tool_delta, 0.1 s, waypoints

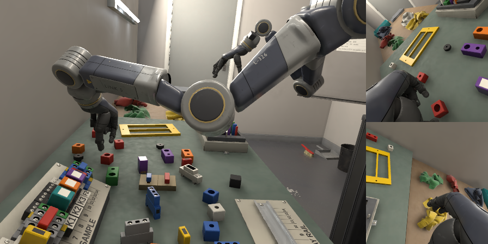R 205 104 1132, 0 100 0, -94 0 35, 96, tips 15 -12 123, 21 106 124, 4 106 125, -13 107 122, -28 104 102. L -188 264 664, 0 100 0, -19 0 -98, 26, tips 15 -18 124, 15 -75 125, 6 -44 74, -10 -40 66, -21 -39 59. Base. Camera 1179, 2 28 96, 100 -8 0

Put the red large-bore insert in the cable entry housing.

R499500500 L500499504500499500501t500499500i500501500m500501499l500500500 B501500500
